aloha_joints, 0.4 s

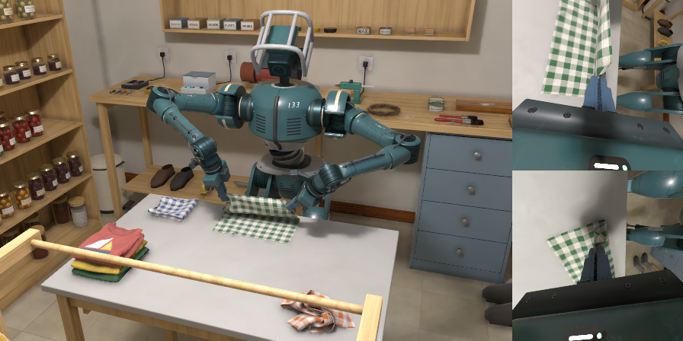R joints 110 33 -119 101 123 -70 -36, 409 -110 891, -25 16 -95, -97 -3 25, 2. L joints 79 55 -87 102 125 -68 127, 408 129 892, -24 -66 -71, -97 8 24, 3. Torso joints 329. Base. Camera 1778 491 1661, -86 -30 -41, -32 95 -2
[1.375, 0.963, -1.516, 1.785, 2.175, -1.181, 2.223, 0.03, 1.923, 0.573, -2.079, 1.757, 2.144, -1.218, -0.631, 0.02, 0.329, 0.000, 0.000, 0.000]

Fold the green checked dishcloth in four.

[1.319, 0.846, -1.523, 1.564, 2.223, -1.274, 2.114, 0.05, 1.797, 0.498, -2.065, 1.548, 2.187, -1.290, -0.755, 0.00, 0.329, 0.000, 0.000, 0.000]
